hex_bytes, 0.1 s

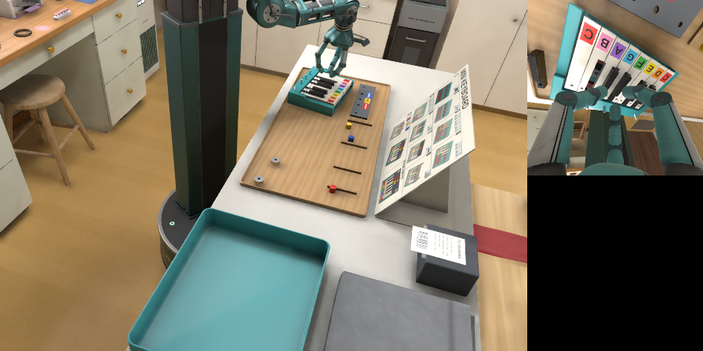R 270 697 1373, -18 97 -13, -45 -20 -87, 27, tips 0 -22 153, 18 11 152, -18 11 152. Base. Camera 1575, 5 65 76, 100 -7 0

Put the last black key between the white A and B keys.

8438437FA803832720BC28007B380083781C8017CA81B800800800800
